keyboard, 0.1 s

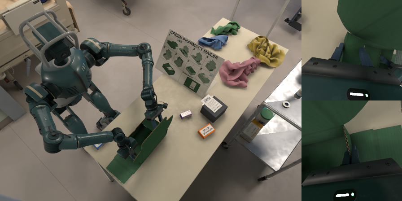R -86 1229 381, 39 87 -30, -62 0 -79, 2. L 51 1168 552, 32 79 -53, -60 -27 -76, 48. Base. Camera 1248, 0 85 53, 100 0 0

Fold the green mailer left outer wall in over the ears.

R> x2 L> a3 f2 s3 i1 l1 x1
